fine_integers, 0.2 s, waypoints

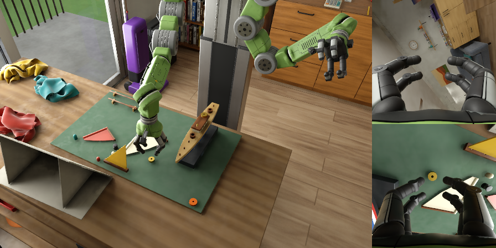R 612 -24 70, 3 -2 -100, 31 -95 3, 36, tips 19 -26 146, 18 26 147, -18 26 146, -18 -26 147. L 343 481 436, 100 0 -10, -8 50 -86, 46, tips 18 31 131, 18 -31 131, -18 -31 131, -18 31 131. Base. Camera 1239 441 935, -65 -32 -69, -46 89 1
61195,-2436,6966,30769,4846,372,3555,1868,-2580,14635,1842,2576,14674,-1842,2628,14633,-1842,-2617,14668,34257,48092,43597,-8684,14943,-7889,4611,1805,3119,13057,1842,-3092,13087,-1842,-3050,13067,-1842,3066,13063,0,0,0

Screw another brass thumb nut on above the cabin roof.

60971,-2573,6712,30838,5285,-907,3537,1869,-2589,14634,1842,2515,14667,-1842,2592,14637,-1842,-2618,14665,34209,48077,43622,-8680,14938,-7906,4604,1806,3116,13064,1842,-3087,13095,-1842,-3012,13056,-1842,3066,13070,-5,-12,-2
